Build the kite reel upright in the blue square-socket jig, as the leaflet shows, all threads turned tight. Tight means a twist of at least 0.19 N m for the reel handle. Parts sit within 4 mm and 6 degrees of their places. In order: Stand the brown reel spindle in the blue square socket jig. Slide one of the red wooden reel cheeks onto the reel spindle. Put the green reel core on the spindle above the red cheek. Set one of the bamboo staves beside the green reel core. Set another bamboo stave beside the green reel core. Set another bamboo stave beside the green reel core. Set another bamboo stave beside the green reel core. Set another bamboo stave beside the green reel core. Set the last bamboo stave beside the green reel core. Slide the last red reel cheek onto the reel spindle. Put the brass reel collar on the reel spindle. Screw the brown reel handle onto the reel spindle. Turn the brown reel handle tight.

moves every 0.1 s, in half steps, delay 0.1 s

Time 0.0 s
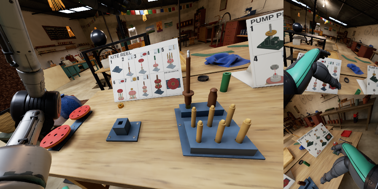C530 R588500251482559579598506518096t515488623i521606624m504606625r487607622l472604602e604532159 L495479335576554535520532407096t515512623i521394624m504394625r487393622l472396602e410526309 E536511

hold
R498494498 L498492498
R498480496e498486500 L496478494e512492504
R496462494502500498500e494468494 L496462492502500498500e518482504
R496446494e494456498 L496446492e522470502
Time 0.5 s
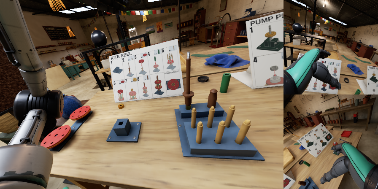C529 R588500251482559579598506518096t515488623i521606624m504606625r487607622l472604602e604533160 L496478335577554535520532407096t515512623i521394624m504394625r487393622l472396602e413528311 E536511

R496444494e496456506 L496444494e522466500
R498448498e494452498 L498446498e514460494
R500452500e488446486 L500452500e506458490
R500452500e488446484 L500452500e504458488
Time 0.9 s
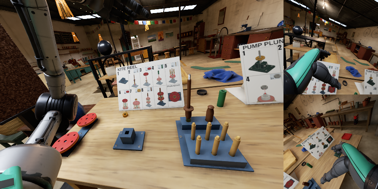C526 R592503256483559579598505517096t515488623i521606624m504606625r487607622l472604602e606537165 L501482341577553534519532407096t515512623i521394624m504394625r487393622l472396602e421534318 E536511

R500454500e488446482 L500454500e502460488
R500454502e488448484 L502454502e502460488
R502454502e488448484 L502454504e504460488
R502452502e490448490 L502454502e508460490
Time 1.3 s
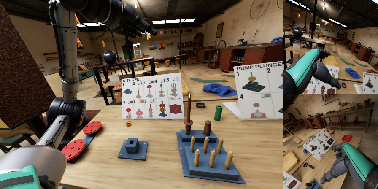C523 R596507260484559580599505516096t515488623i521606624m504606625r487607622l472604602e607541167 L506486346578553533518532407096t515512623i521394624m504394625r487393622l472396602e426540322 E536511

R502458502e492454492 L502458502e510466490
R502460502e492456494 L502460504e514468490
R502464504e490454488 L502464506e512472490
R502474504498502502500e487456482 L502476504e510480490
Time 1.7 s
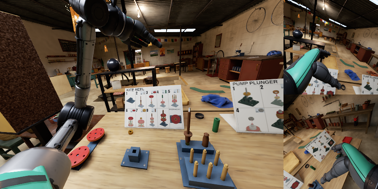C520 R600511265485559580599505515096t515488623i521606624m504606625r487607622l472604602e608544170 L510490352578553533517532407096t515512623i521394624m504394625r487393622l472396602e433545326 E536511

R502490504 L504492504498500502500e516496493
Re496492496 Le516506499
R502504502
hold
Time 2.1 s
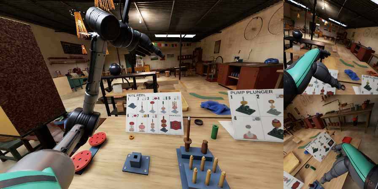C519 R602516268485559579599506514096t515488623i521606624m504606625r487607622l472604602e609545170 L513494355578554532516531406096t515512623i521394624m504394625r487393622l472396602e438550328 E536511

hold
hold
B499501502
B496504511
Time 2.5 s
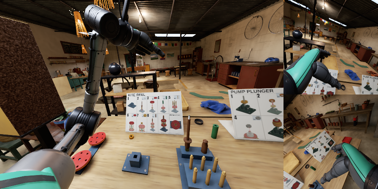C519 R602515268485559579599506514096t515488623i521606624m504606625r487607622l472604602e609545170 L513494355578554532517531407096t515512623i521394624m504394625r487393622l472396602e438550327 E536511

B490510526
B483515543
B477520557
B473524567
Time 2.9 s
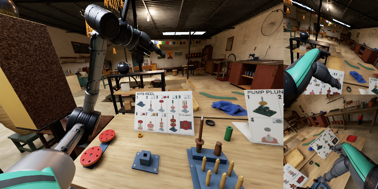C519 R602515268485559579599507514096t515488623i521606624m504606625r487607622l472604602e608544169 L513494355577555532517531407096t515512623i521394624m504394625r487393622l472396602e437549327 E536511

B471526573
B471525574
B473524570
B476522562
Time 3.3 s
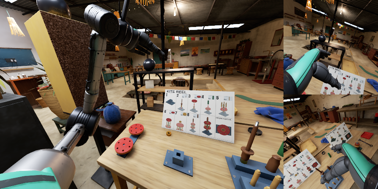C519 R602515268485559579599506514096t515488623i521606624m504606625r487607622l472604602e609545169 L513494355578554532517531407096t515512623i521394624m504394625r487393622l472396602e438550327 E536511

B481518549
B487512534
B494506516
L510500501
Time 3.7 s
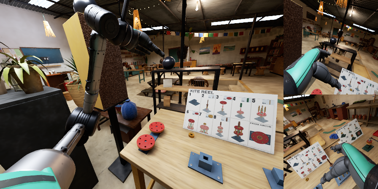C519 R602515268485559579599506514096t515488623i521606624m504606625r487607622l472604602e610545169 L513494355578554532517531407096t515512623i521394624m504394625r487393622l472396602e440550328 E536511

hold
hold
hold
hold
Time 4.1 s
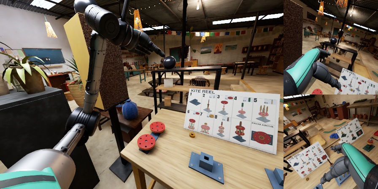C519 R602515268485559579599506514096t515488623i521606624m504606625r487607622l472604602e608544170 L513494355578554532517531407096t515512623i521394624m504394625r487393622l472396602e438550327 E536511

hold
hold
E499501
E484508
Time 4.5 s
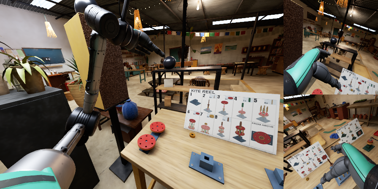C519 R602515268485559579599506514096t515488623i521606624m504606625r487607622l472604602e608545170 L513494355578554532517531407096t515512623i521394624m504394625r487393622l472396602e438550327 E536511

E456523
E421540
E391556
E377563
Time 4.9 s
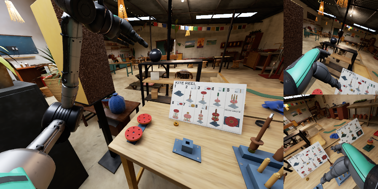C526 R593513287471559575595506532096t515488623i521606624m504606625r487607622l472604602e618542191 L489491356570554546533531411096t515512623i521394624m504394625r487393622l472396602e421547315 E525516

E381561
E404549
E440531
hold
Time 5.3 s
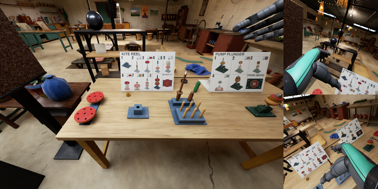C541 R554507327439559552568506573096t515488623i521606624m504606625r487607622l472604602e620536254 L430486339541554573571531437096t515512623i521394624m504394625r487393622l472396602e388541270 E497531

hold
hold
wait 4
Ri499500500m500491500r500498500
Ri497500500m500470494r500475500l501490505
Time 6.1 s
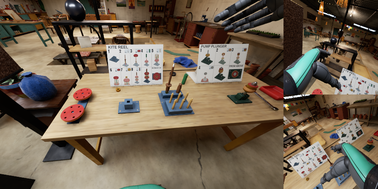C543 R550507329437559550566506575096t515488623i521606624m504606625r487607622l472604602e619536258 L426485337538554575574531440096t515512623i521394624m504394625r487393622l472396602e387541266 E495532

Ri495500500m501448474r501445484l504460505
Ri495500500m502451454r502442458l507438483
Rm502472458r502464448l506450456
Rr501489464l503478457
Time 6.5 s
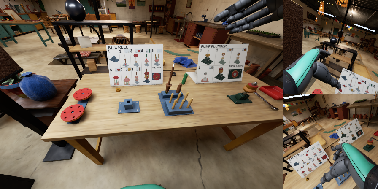C543 R550507329437559550566506575075t515488623i516605624m505552598r488551603l476560605e619536258 L426485337538554575574531440096t515512623i521394624m504394625r487393622l472396602e387541266 E495532

Rl500499478
Rr500501496l500500494
Rr501500498l501500498
Rl501500498
R498500500500498502500l501500498
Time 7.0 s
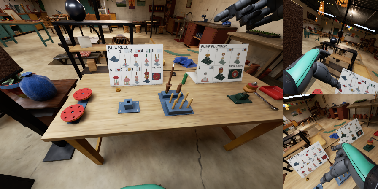C543 R550507329437559550566506575072t515488623i515605624m506544575r490540566l479538563e619536258 L426485337538554575574531440096t515512623i521394624m504394625r487393622l472396602e387541266 E495532

R492502498498496506500
R482502499494494510500l500500499
R472504497493490516500e496500506
R464504498489486523500l500501499e500498500
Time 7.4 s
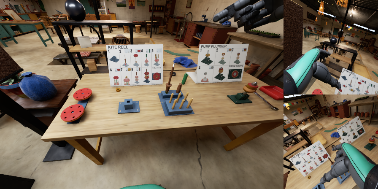C543 R547507329433557547563511577072t515488623i515605624m506544575r491540566l479538560e619537259 L426485337538554575574532440096t515512623i521394624m504394625r487393622l472396602e387541266 E495532

R456504494487484529500e502496496
R450500490484482537500
R443498484480480543500e500502500
R439492483474478549500e500500500
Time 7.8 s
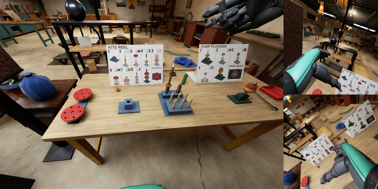C543 R539508327419548535552528581072t515488623i515605624m506544575r491540566l479539560e619536259 L426485337538554575574532440096t515512623i521394624m504394625r487393622l472396602e387541266 E495532

R437482479468478555500e500500502
R439472477465478564500e498500502
R443462474459478570500e498502502
R449448476451478574500e500502502
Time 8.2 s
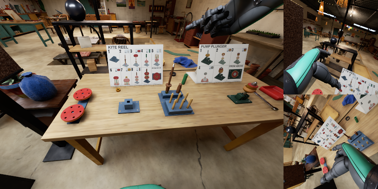C543 R526504321403520514523561576072t515488623i515605624m506544575r491540566l479539560e619537260 L426485337538554575574531440096t515512623i521394624m504394625r487393622l472396602e387541266 E495532

R459436480445480578500e498502504
R474424489440482583500e498504504
R488416501432484587500e498504504
R507412514426486589500e498504504
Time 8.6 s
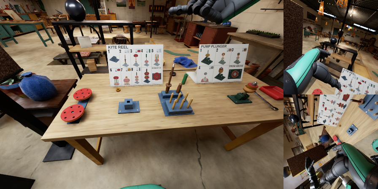C543 R517487316406465503469586540072t515488623i515605624m506544575r491540566l479539560e618537261 L426485337538554575574531440096t515512623i521394624m504394625r487393622l472396602e387541266 E495532

R523412531420486590500e498504504
R542418552414486590500e498502504
R557430570408488592500e496502506
R570446587404488592500e498506504
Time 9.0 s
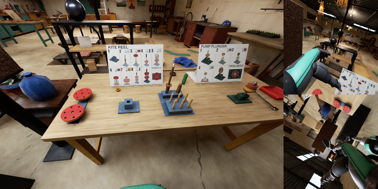C543 R523469325439428531422561488072t515488623i515605624m506544575r491540566l479539560e618537262 L426485337538554575574532440096t515512623i521394624m504394625r487393622l472396602e387541266 E495532

R578468601402488590500e498502504
R585494612400490590500e498504504
R587522616398490589500e498508504
R587546618398492589500e498508504
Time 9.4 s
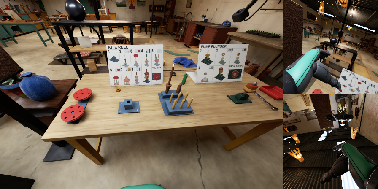C543 R539464348476443579408488463072t515488623i515605624m506544575r491540566l479539560e617538263 L426485337538554575574531440096t515512623i521394624m504394625r487393622l472396602e387541266 E495532

R595570620398498589500
R603594620396506589500
R607618607394512589500e496506506
R598636586396514587500
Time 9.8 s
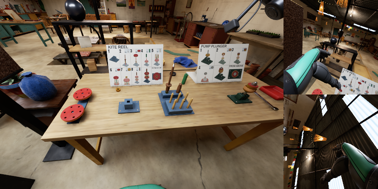C543 R556479371491495599431428490072t515488623i515605624m506544575r491540566l479539560e617538263 L426485337538554575574531440096t515512623i521394624m504394625r487393622l472396602e387541266 E495532

R579648559397512581500
R558646534403512574500
R538640510409510568500
R522628491415510564500
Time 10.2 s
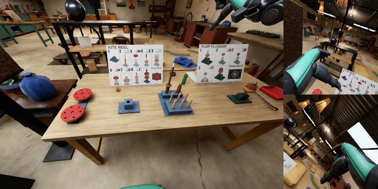C543 R572514384481564575482423561072t515488623i515605624m506544575r491540566l479539560e616540265 L426486337538554575574532440096t515512623i521394624m504394625r487393622l472396602e387541266 E495532

R511610475420508558500e500498500
R505592466428506547500e500494500
R510572460438504537500
R520556459449504526500
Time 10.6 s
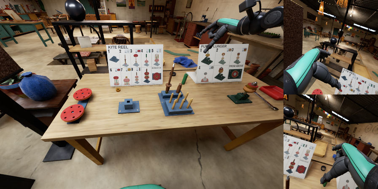C543 R574536378457584534507465594072t515488623i515605624m506544575r491540566l479539560e616539264 L426485337538554575574531440096t515512623i521394624m504394625r487393622l472396602e387541266 E495532

R532544461459504516500
R537532466468504507500
R535522470476502503500
R531514477484502499500
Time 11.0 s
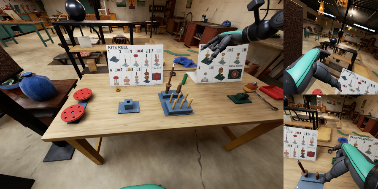C543 R579544371450585514512491599072t515488623i515605624m506544575r491540566l479539560e617539263 L426485337538554575574531440096t515512623i521394624m504394625r487393622l472396602e387541266 E495532

R521508483490502498500
R512504491494500498500
R504502496496500500500
hold
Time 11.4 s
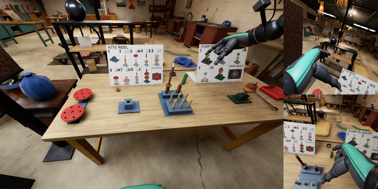C543 R584547367451587507513499599072t515488623i515605624m506544575r491540566l479539560e617539262 L426485337538554575574532440096t515512623i521394624m504394625r487393622l472396602e387541266 E495532

hold
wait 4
R498498500
hold
hold
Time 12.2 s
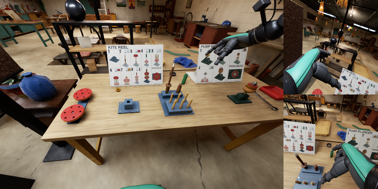C543 R584547367450587506513500599072t515488623i515605624m506544575r491540566l479539560e617539262 L426485337538554575574531440096t515512623i521394624m504394625r487393622l472396602e387541266 E495532

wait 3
L498498502502500502500
L492496506504500504500
L485494513508500508500
L477490519513498511500
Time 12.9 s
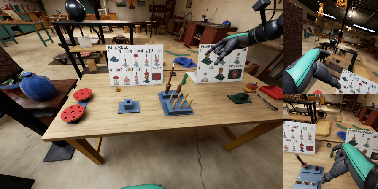C543 R584547367450587507513500599072t515488623i515605624m506544575r491540566l479539560e617539262 L424485338536553576573535441096t515512623i521394624m504394625r487393622l472396602e386542265 E495532

L469488525517498515500
L463486530519496521500
L455484532523494527500
L449482532526494535500
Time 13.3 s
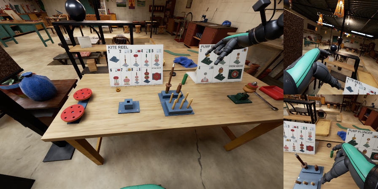C543 R584547367450587507513500599072t515488623i515605624m506544575r491540566l479539560e617539262 L418482343529550582568549446096t515512623i521394624m504394625r487393622l472396602e384543263 E495532

L443480531528492541500
L439480529530490549500
L439482527531488557500
L441482523529486565500
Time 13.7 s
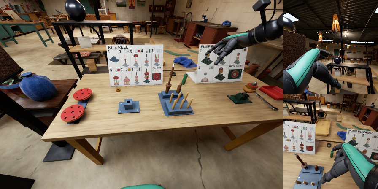C543 R584547367450587507513500599072t515488623i515605624m506544575r491540566l479539560e617539262 L405478349510540591551577461096t515512623i521394624m504394625r487393622l472396602e380546257 E495532

L445484516529486573500
L450490512529484579500e476510451
L460496508528484587500e478508451
L472506505524484593500e480502453
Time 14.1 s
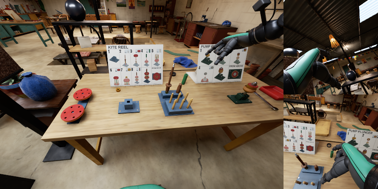C543 R584546367450587506513500599072t515488623i515605624m506544575r491540566l479539560e617539262 L392475352480519596499598481096t515512623i521394624m504394625r487393622l472396602e375547245 E495532

L482516503521482607500e480494449
L494538502517478623500
L504560502514472644500
L512584501513474656500
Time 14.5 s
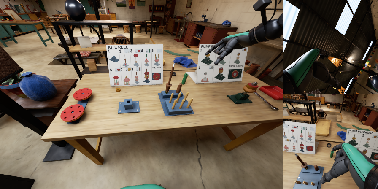C543 R584546367450587507513500599072t515488623i515605624m506544575r491540566l479539560e617539262 L390480353464484592427566482096t515512623i521394624m504394625r487393622l472396602e371545233 E495532

L516606497511482660500e485464441
L516626493509492656500e487456442
L509642484507504650500
L501650470502516642500
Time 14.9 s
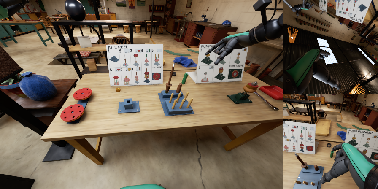C543 R584546367450587506513500599072t515488623i515605624m506544575r491540566l479539560e617539262 L394503351494455589409466476096t515512623i521394624m504394625r487393622l472396602e369537221 E495532

L494658458496526632500
L482656445491534620500
L471650433485540609500e505452470
L463638426480544595500e507452474
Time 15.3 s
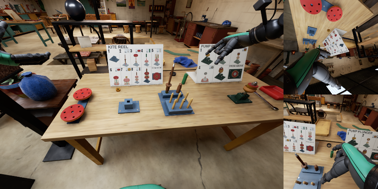C543 R584546367450587507513500599072t515488623i515605624m506544575r491540566l479539560e617539262 L394531342540474588456410494096t515512623i521394624m504394625r487393622l472396602e369530215 E495532

L458620420477544579500
L456602418477544565500
L457582422476540555500
L461564428478534543500
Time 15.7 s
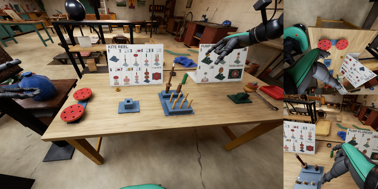C543 R584546367450587507513500599072t515488623i515605624m506544575r491540566l479539560e617539262 L386558323570522568513402517096t515512623i521394624m504394625r487393622l472396602e371520210 E495532

L467546439481528533500
L474532453485522523500
L483520469489514515500
L491510484
